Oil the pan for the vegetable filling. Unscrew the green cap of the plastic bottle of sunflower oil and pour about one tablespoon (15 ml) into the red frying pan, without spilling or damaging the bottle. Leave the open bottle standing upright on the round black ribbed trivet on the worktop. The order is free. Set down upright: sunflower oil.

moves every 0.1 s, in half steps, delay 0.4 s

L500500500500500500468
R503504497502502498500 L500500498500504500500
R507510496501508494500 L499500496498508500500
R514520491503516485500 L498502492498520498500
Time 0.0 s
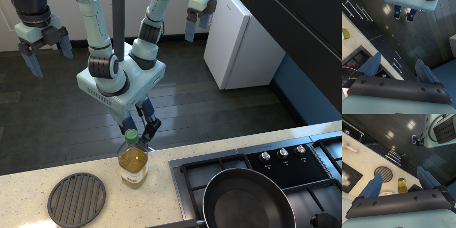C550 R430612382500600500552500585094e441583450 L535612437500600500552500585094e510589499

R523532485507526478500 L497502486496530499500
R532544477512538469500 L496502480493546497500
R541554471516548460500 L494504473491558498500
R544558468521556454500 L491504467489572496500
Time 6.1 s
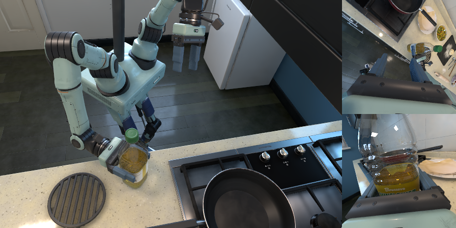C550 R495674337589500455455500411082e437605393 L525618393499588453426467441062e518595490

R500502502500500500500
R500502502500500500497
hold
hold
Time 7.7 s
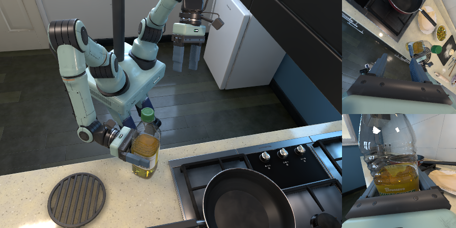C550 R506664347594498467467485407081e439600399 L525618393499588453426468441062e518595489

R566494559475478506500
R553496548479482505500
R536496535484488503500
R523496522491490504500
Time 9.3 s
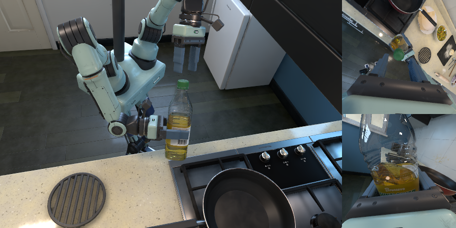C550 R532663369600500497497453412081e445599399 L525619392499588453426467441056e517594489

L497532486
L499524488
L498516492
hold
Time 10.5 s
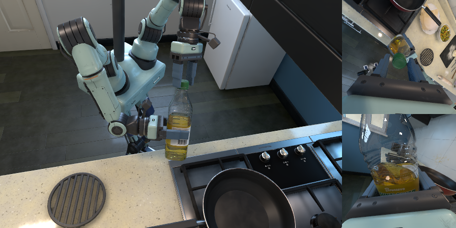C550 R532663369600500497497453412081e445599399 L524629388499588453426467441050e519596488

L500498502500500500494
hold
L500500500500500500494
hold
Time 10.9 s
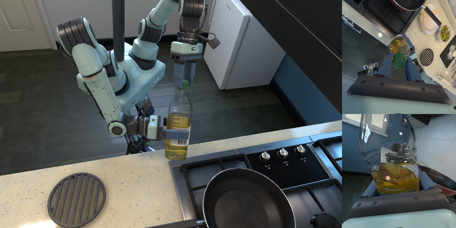C550 R532663369600500497497453412081e445599399 L524629388499588453426468441038e519596488

L498500500500500500494
hold
hold
hold
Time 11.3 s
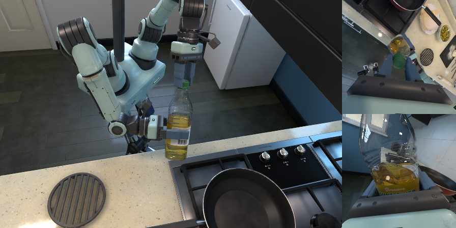C550 R532663369600500497497453412081e445599399 L524629388498588453426467441035e519596488

L500500502501488506500
L500500502501474512500
L500498502501452524500
L500498500501432534500
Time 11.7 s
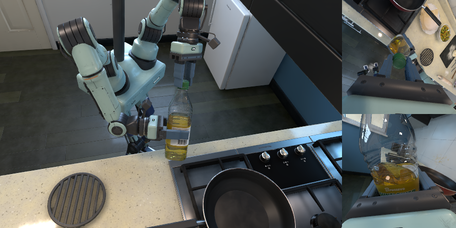C550 R532663369600500497497453412081e445599399 L524629388499588453426468441035e519596488

R499496496499510496500 L500498500502412547500
L500500502502398555500
L500500502503390559500
L500498502505388558500
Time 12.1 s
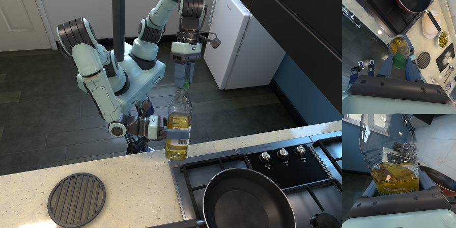C550 R532663370600501500500453412081e445599399 L524629388499588453440462430035e518596488

L498498502504390556500
L498500502504390556500
L498500502504390556500
L500500502505390558500
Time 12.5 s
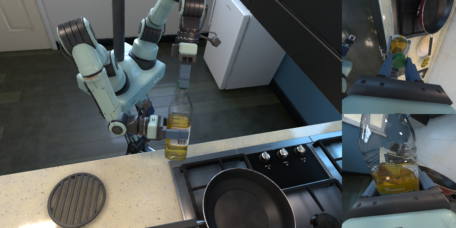C550 R532663369600499495495453412081e445599399 L524629388498588453508453412035e516595488

R500498500 L500500502505390558500
L498500502505390558500e477496497
L499500504505390558500
L499500504505390558500
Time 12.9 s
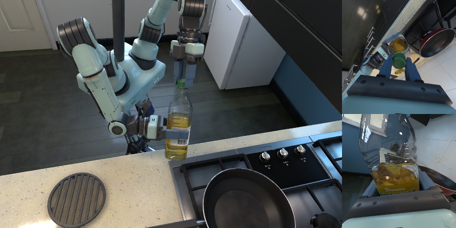C550 R532663369600499496495453412081e445599399 L524629388499588453576470442035e513594487

L498500502505390558500
L498500502505390558500
L498500502503392559500
L498500502503392559500
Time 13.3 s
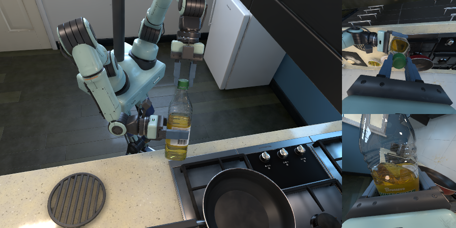C550 R532663369600499496496453412081e445599399 L524629388499588453600505506035e510593487

L498500502503392559500
L498498502503390561500
L498500502503390561500
L498500502503390559500
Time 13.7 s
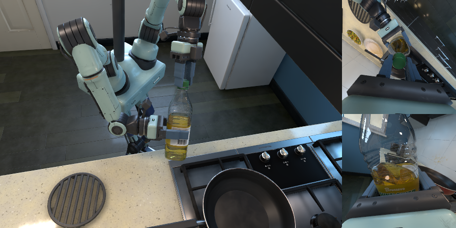C550 R532663369600499496495453412081e445599399 L524629388499588453565537566035e507593487

L497500503503392559500
L498498500503392559500
L498498500503390559500e475502489
L498498500502394557500
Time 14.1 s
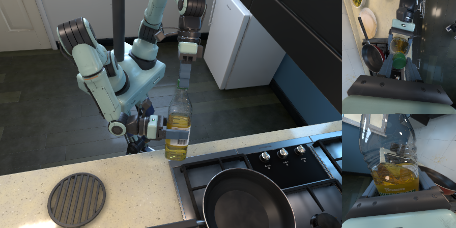C550 R532663369600499495495453412081e445599399 L524629388499588453492547588035e504592486

L498496502502416545500
R500498500498498502500 L501494504501442533500
L501492506500468516500
hold
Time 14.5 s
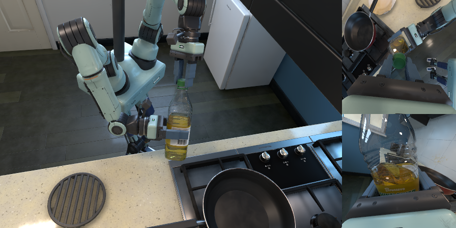C550 R532663369600499495495453412081e445599399 L524629388499588453424530558035e500592485

L501496504
hold
hold
R500498502500498500500
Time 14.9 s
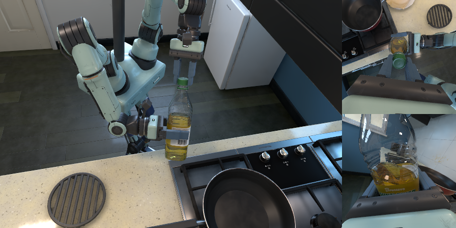C550 R532663369600500496497453412081e445599399 L524628389499588453405513528035e498592484

hold
hold
L498494502
L499490506
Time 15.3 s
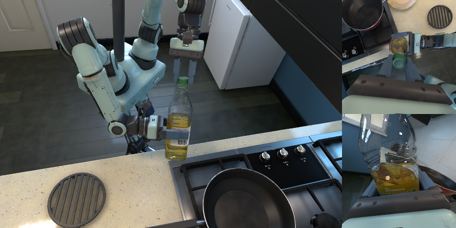C550 R532663369600500496497453412081e445599399 L524627389499588453405514527035e498592485

L500482510
L501476512
R502496500500500500500 L503472516500500502500
R504496499504500501500 L508470519501498504500
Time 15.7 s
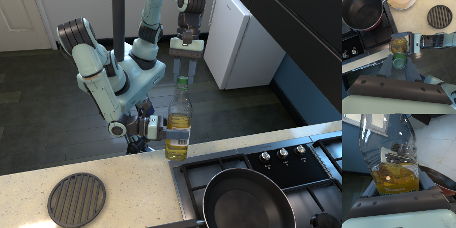C550 R532663369600500497497453412081e445599399 L524627389499588453405514527035e498592485

R507496496509498502500 L520470524501496504500
R511496495515496503500 L526470527499492504500
R517494494519496502500 L535472527499490506500
R523492493525496503500 L538476524498488509500
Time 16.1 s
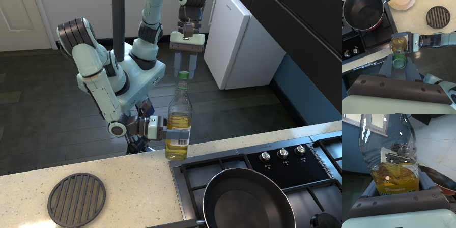C550 R532663369600500497497454411081e445599399 L524623391499588453405513527035e498592486

R528490490529494504500 L543482519498488509500
R532490487536492506500 L546490514498488509500
R534490486540492506500 L548498506497486507500
R534490486543492507500 L549506499495484507500
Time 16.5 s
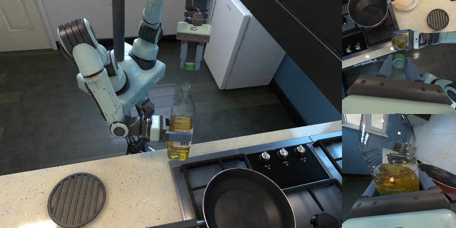C550 R534662368600501499500463407081e446599399 L529617396498588452403510522035e500591488

R536488486542490505500 L551514491495484507500
R536488486543490507500 L552520484495484507500
R536488486544492507500 L552528476497484505500
R535488484544492507500 L551536472497484505500
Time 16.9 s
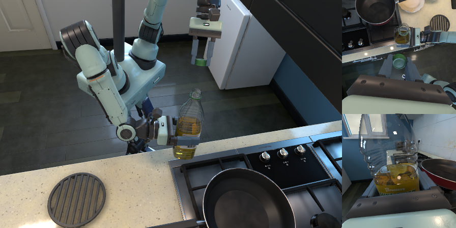C550 R540661366600504505506486401081e447601398 L538616398497587451401505514035e505591489

R535488484544492505500 L553542470497484503500
R536488486542490505500 L554546466497484503500
R536488486543492507500 L553550464497484503500
R536486486544492507500 L553554464497484503500
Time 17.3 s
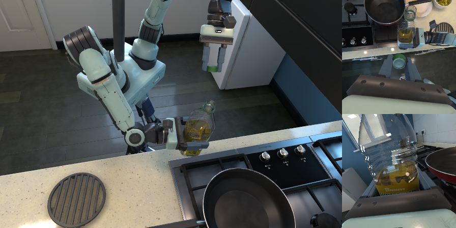C550 R547659363599507513512514402081e450603395 L547620395499586448400501504035e509594486

R536486486544492507500 L551554464496486501500
R536486486544490507500 L550554466496488501500
R536488486544490507500 L550552466498488498500
R534488486544492507500 L548550469498488498500
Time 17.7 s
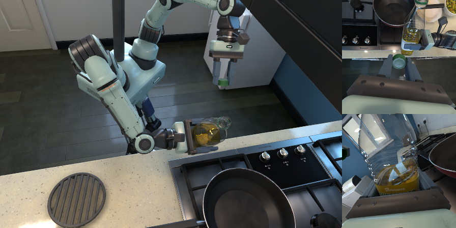C550 R554657360598506521517544412081e455608390 L559630388503585447400499492035e514600478

R530492487544494507500 L546546469496488499500
R525496491545496509500 L543542472496488501500
R517504492545496509500 L543540474494490501500
R511510495543498511500 L541538474494490501500
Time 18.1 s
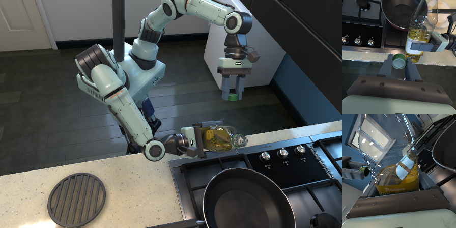C550 R560655358596503528519565426081e459612387 L567639383507584446401499485035e518605473

R505514497544500513500 L541536473490490502500
R502514500542500513500 L539534471488488503500
R498512500538500512500 L538534469487488505500
R498508502531500510500 L536536468485488507500
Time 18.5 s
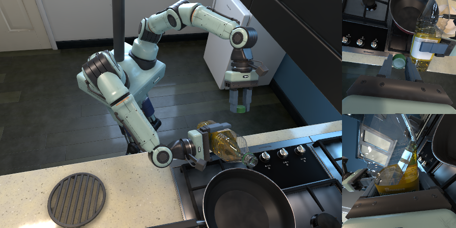C550 R565656356595500531517584448081e463617384 L575646378510582444402498479035e522612468

R500502502524500509500 L534534468485490507500
R500500502520500506500 L529532473485490507500
R500496500515500505500 L520524481489492506500
L514516489493494504500
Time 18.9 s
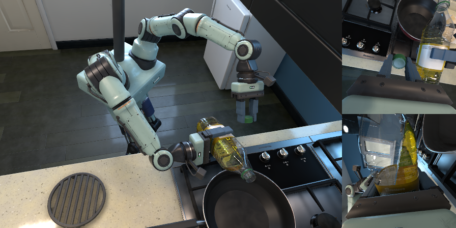C550 R565658356595500531510595470081e464620383 L582653372513579440404494472035e527619465

R498496500504500501500 L507508494
L503502497498498500500
L500500500
hold
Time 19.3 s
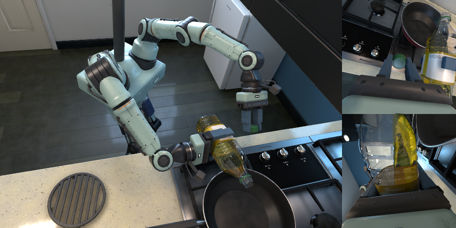C550 R565659356595500531506598482081e464620383 L587659368513574434406487467035e532626463

hold
hold
hold
hold
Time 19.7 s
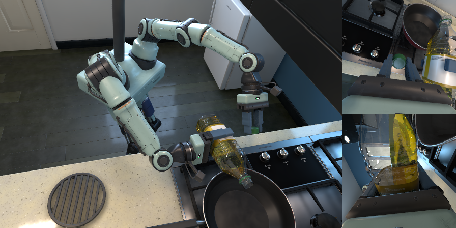C550 R565659356595500531506598483081e464620383 L588659367513574434407486466035e533627463

hold
hold
hold
hold
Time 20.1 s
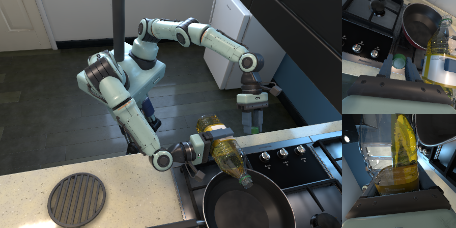C550 R565659356595500531506598483081e464620383 L588659367513574434407486466035e532627463

hold
R500498502502500502500
hold
R500498502507498503500
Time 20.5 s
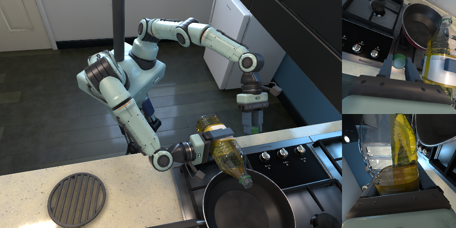C550 R565659356595500531506598483081e464620383 L588659367513574434407486466035e532627463

R500496500507500503500
R500496500509500502500
R500498500509500502500
hold
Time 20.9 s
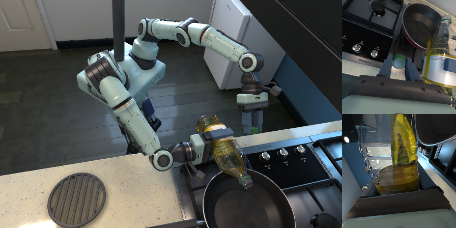C550 R565659356595500531505599484081e464620383 L588659367513574434407486466035e532627463

R500498500504500501500
hold
hold
hold
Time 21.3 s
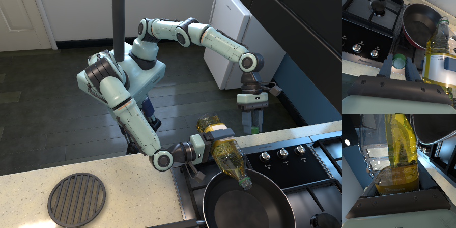C550 R565659356595500532504599489081e464620383 L588659367513574434407486466035e532627463

hold
hold
hold
hold
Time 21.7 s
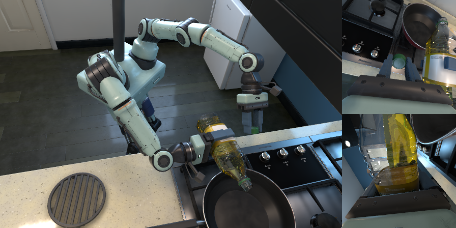C550 R565659356595500532503599490081e464620383 L588659367513574434407486466035e532627463

hold
hold
hold
hold
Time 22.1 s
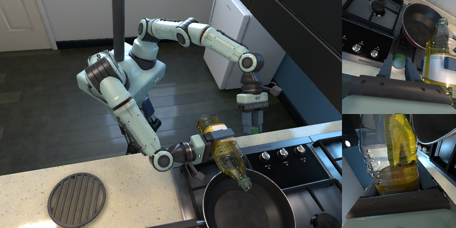C550 R565659356595500532503599490081e464620383 L588659367513574434407486466035e532627463

hold
hold
hold
hold
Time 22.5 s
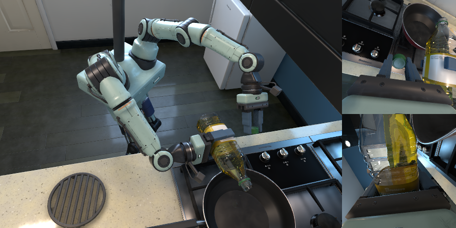C550 R565659356595500532503599490081e464620383 L588659367513574434407486466035e532627463

hold
hold
hold
hold
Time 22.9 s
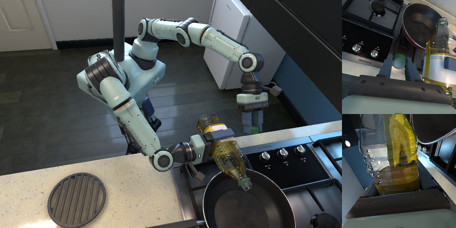C550 R565659356595500532503599490081e464620383 L588659367513574434407486466035e532627463

hold
R498498502502500502500
hold
hold
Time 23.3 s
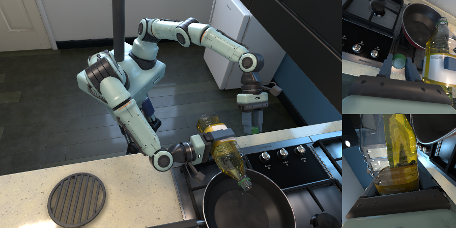C550 R565659356595500532503599490081e464620383 L588659367513574434407486466035e532627463

R500496500
hold
hold
hold
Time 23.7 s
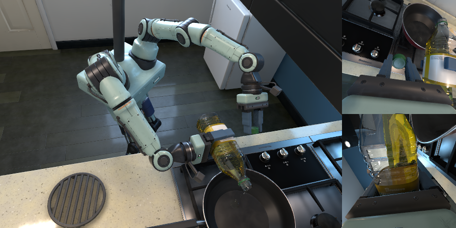C550 R565659356595500532503600491081e464620383 L588659367513574434407486466035e532627463

hold
hold
hold
hold
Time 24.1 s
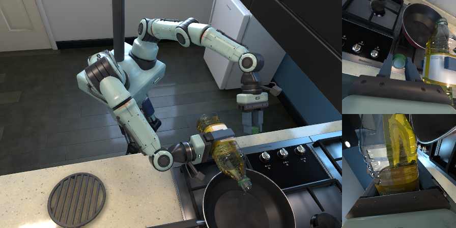C550 R565659356595500532503600491081e464620383 L588659367513574434407486466035e532627463

hold
hold
hold
hold
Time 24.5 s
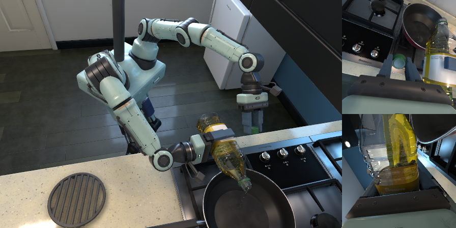C550 R565659356595500532503600491081e464620383 L588659367513574434407486466035e532627463

hold
hold
hold
hold
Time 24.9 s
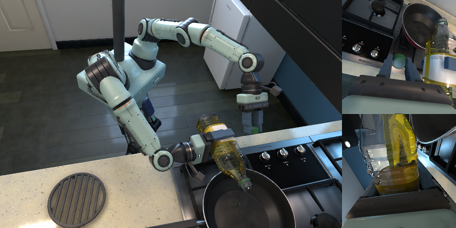C550 R565659356595500532503600491081e464620383 L588659367513574434407486466035e532627463

hold
hold
hold
hold
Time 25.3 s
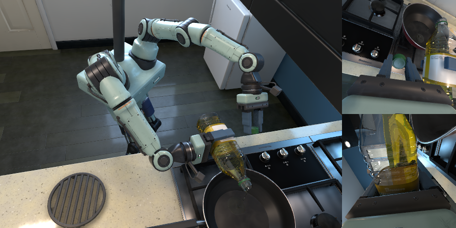C550 R565659356595500532503600491081e464620383 L588659367513574434407486466035e532627463

hold
hold
hold
hold
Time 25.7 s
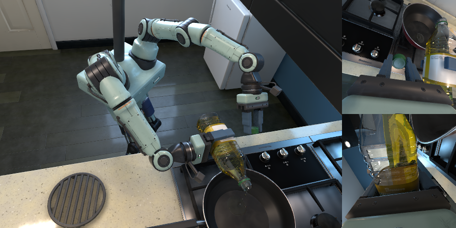C550 R565659356595500532503600491081e464620383 L588659367513574434407486466035e532627463

hold
hold
hold
hold
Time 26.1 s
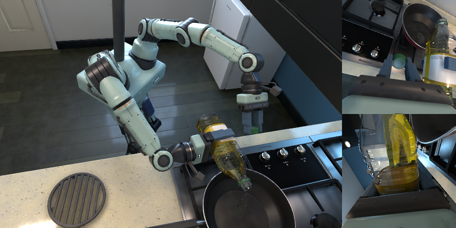C550 R565659356595500532503600491081e464620383 L588659367513574434407486466035e532627463

hold
hold
hold
R500498500498500498500
